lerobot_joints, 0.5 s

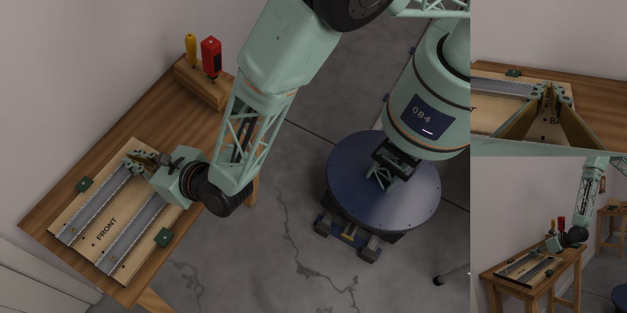R joints 15 61 104 71 -56 -16, 821 -481 49, 19 -86 -47, -98 -21 0, 8. Torso joints 147. Base. Camera 973 46 907, -35 -35 -87, -70 71 0
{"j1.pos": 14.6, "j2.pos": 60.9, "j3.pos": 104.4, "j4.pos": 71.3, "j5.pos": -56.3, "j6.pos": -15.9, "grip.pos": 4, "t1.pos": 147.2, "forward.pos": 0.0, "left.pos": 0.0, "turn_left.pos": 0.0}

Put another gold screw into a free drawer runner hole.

{"j1.pos": 14.6, "j2.pos": 60.9, "j3.pos": 104.4, "j4.pos": 71.3, "j5.pos": -56.3, "j6.pos": -15.9, "grip.pos": 8, "t1.pos": 147.2, "forward.pos": 0.1, "left.pos": -0.1, "turn_left.pos": 0.0}
